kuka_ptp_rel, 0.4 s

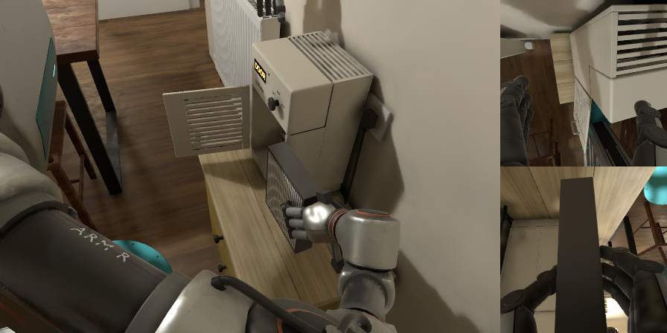R joints 80 49 -125 87 -21 38 -22, 534 -172 199, -5 75 -65, -100 -8 -2, 39, tips 0 -32 144, 23 25 147, 0 25 146, -23 24 147. L joints 79 45 -62 71 -90 99 -72, 634 291 431, 2 -27 -96, -13 -96 26, 126, tips 0 76 145, 23 -74 147, 0 -74 147, -23 -74 147. Torso joints 577. Base. Camera 290 -555 782, 22 67 -71, 95 -31 0

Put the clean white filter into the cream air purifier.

R: PTP_REL {A1 1.73, A2 0.00, A3 -3.34, A4 17.43, A5 -4.81, A6 -24.72, A7 14.13}
R: GRIP(24.4)
L: PTP_REL {A1 -0.01, A2 -0.04, A3 -0.02, A4 -0.12, A5 -0.01, A6 -0.01, A7 -0.08}
